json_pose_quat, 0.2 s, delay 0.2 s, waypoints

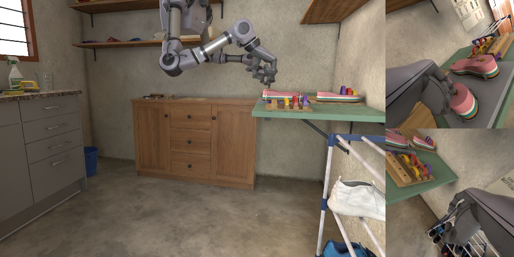R 440 -300 1016, 0 0 -100, 94 34 0, 12, tips 15 27 108, 23 65 110, 5 44 74, -11 40 66, -27 38 59. L 461 389 953, 26 -23 -94, -81 47 -34, 0, tips 21 -44 80, 20 -46 124, 5 -44 74, -11 -40 67, -27 -38 60. Base. Camera 461 -1401 1049, -28 94 -22, 96 29 0
{"right": {"position": [0.440, -0.300, 1.016], "rotation": [0.001, -0.575, -0.818, 0.000], "gripper": 0.012, "thumb": [0.015, 0.027, 0.108], "index": [0.023, 0.065, 0.110], "middle": [0.005, 0.044, 0.074], "ring": [-0.011, 0.040, 0.066], "little": [-0.027, 0.038, 0.059]}, "left": {"position": [0.461, 0.389, 0.953], "rotation": [0.059, -0.487, 0.855, -0.167], "gripper": 0.000, "thumb": [0.021, -0.044, 0.080], "index": [0.020, -0.046, 0.124], "middle": [0.005, -0.044, 0.074], "ring": [-0.011, -0.040, 0.067], "little": [-0.027, -0.038, 0.060]}, "base": [0.000, 0.000, 0.000]}

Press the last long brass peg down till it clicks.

{"right": {"position": [0.439, -0.300, 1.016], "rotation": [0.001, -0.574, -0.819, 0.000], "gripper": 0.013, "little": [-0.027, 0.037, 0.059]}, "left": {"position": [0.458, 0.390, 0.945], "rotation": [0.057, -0.488, 0.855, -0.166], "thumb": [0.021, -0.044, 0.081], "index": [0.020, -0.050, 0.125], "little": [-0.027, -0.037, 0.060]}}
